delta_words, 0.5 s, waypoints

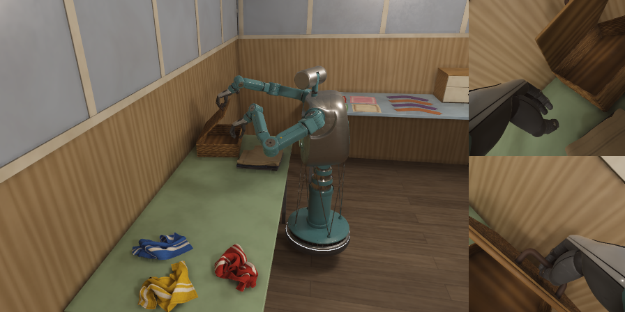R -116 740 2374, -14 99 1, -99 -14 9, 0, tips 14 45 122, 20 53 124, 4 52 123. L -5 837 2060, -9 100 2, 97 9 -22, 22, tips 15 -29 124, 21 -65 125, 4 -65 125. Base. Camera 1040, -1 43 90, 100 3 0

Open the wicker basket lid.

R right 3 down 3 tipleft 1t503512495i500490496m500499499 L right 0t500500500m501499500
